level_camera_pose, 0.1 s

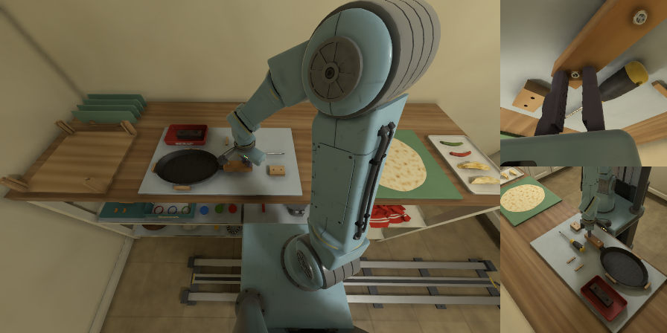R -19 518 371, 0 100 0, -79 0 62, 17. Camera 590, 0 83 55, 100 0 0
R495630343500600500421500562017

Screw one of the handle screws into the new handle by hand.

R495630342500600500402500518017
